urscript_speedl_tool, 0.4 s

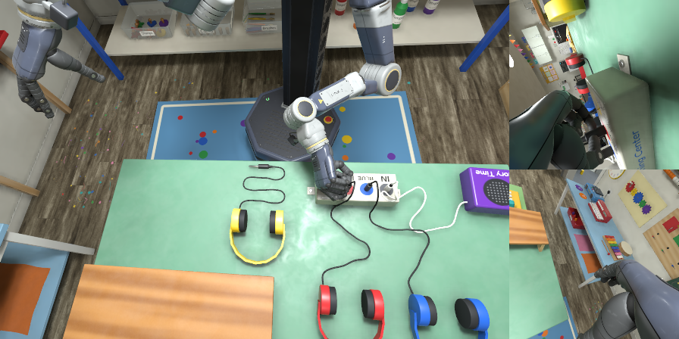R -405 398 352, 0 100 0, -78 0 -63, 96, tips 15 -12 123, 21 106 124, 4 106 125, -13 107 122, -28 104 102. L 177 701 238, 85 42 -32, 38 -7 92, 2, tips 15 -34 107, 18 -57 109, 7 -45 63, -10 -43 56, -22 -42 51. Base. Camera 765, -10 91 40, 99 11 0

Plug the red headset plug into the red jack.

speedl(in_tool([0.001, 0.000, 0.000, 0.00, 0.00, 0.00]), a=5) # right
rq_move(0) # right
set_thumb([0.000, 0.000, 0.000]) # right
set_index([0.000, 0.000, 0.000]) # right
set_middle([0.000, 0.000, 0.000]) # right
set_ring([0.000, 0.000, 0.000]) # right
set_little([0.000, 0.000, 0.000]) # right
speedl(in_tool([-0.014, 0.000, -0.005, 0.00, 0.00, 0.00]), a=5) # left
rq_move(255) # left
set_thumb([-0.008, 0.032, 0.027]) # left
set_index([-0.008, -0.028, 0.028]) # left
set_middle([0.000, 0.000, -0.002]) # left
set_ring([-0.002, 0.000, -0.002]) # left
set_little([0.000, 0.000, 0.000]) # left
set_base([0.000, 0.000, 0.000])
